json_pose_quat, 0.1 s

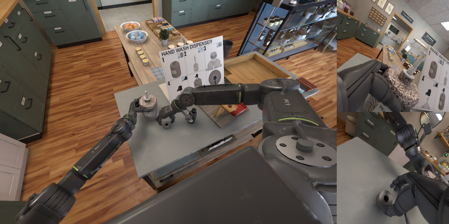R 444 -171 901, 0 0 -100, 34 94 0, 45, tips 13 11 104, 20 69 105, 5 69 105, -9 34 55, -18 32 50. L 561 -108 958, 20 -94 -26, -98 -21 0, 81, tips 13 14 101, 18 -89 104, 3 -87 105, -10 -85 103, -23 -83 88. Base. Head -25 54. Camera 120 -32 1482, 53 -25 -81, -42 -91 0
{"right": {"position": [0.444, -0.171, 0.901], "rotation": [0.001, -0.173, -0.985, 0.001], "gripper": 0.045, "thumb": [0.013, 0.011, 0.104], "index": [0.020, 0.069, 0.105], "middle": [0.005, 0.069, 0.105], "ring": [-0.009, 0.034, 0.055], "little": [-0.018, 0.032, 0.050]}, "left": {"position": [0.561, -0.108, 0.958], "rotation": [0.382, 0.617, -0.501, 0.472], "gripper": 0.081, "thumb": [0.013, 0.014, 0.101], "index": [0.018, -0.089, 0.104], "middle": [0.003, -0.087, 0.105], "ring": [-0.010, -0.085, 0.103], "little": [-0.023, -0.083, 0.088]}, "base": [0.000, 0.000, 0.000], "head": [-0.435, 0.943]}

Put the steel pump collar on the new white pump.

{"right": {"position": [0.444, -0.172, 0.882], "rotation": [0.000, -0.173, -0.985, 0.001], "gripper": 0.044, "thumb": [0.013, 0.013, 0.104], "index": [0.020, 0.066, 0.105], "middle": [0.005, 0.066, 0.105]}, "left": {"position": [0.561, -0.109, 0.957], "rotation": [0.383, 0.617, -0.500, 0.472], "gripper": 0.074, "thumb": [0.012, 0.003, 0.103], "index": [0.017, -0.081, 0.106], "middle": [0.003, -0.085, 0.105], "ring": [-0.010, -0.084, 0.103], "little": [-0.024, -0.085, 0.088]}}
